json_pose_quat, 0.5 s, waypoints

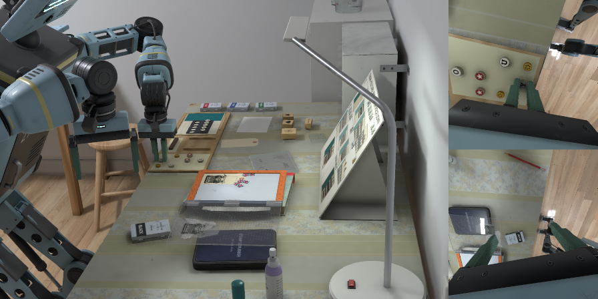R 437 -337 253, -2 -2 -100, -94 -35 2, 110. L 372 232 24, -1 1 -100, -100 -1 1, 16. Base. Camera 936 -1486 808, -19 90 -40, 98 17 -7
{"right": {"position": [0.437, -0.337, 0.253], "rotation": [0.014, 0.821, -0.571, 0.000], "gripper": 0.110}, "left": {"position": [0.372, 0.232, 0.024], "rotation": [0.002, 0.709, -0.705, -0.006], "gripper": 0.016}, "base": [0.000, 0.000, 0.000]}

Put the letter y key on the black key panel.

{"right": {"position": [0.438, -0.337, 0.254]}, "left": {"position": [0.384, 0.308, 0.046], "rotation": [-0.011, 0.709, -0.705, -0.018], "gripper": 0.000}}
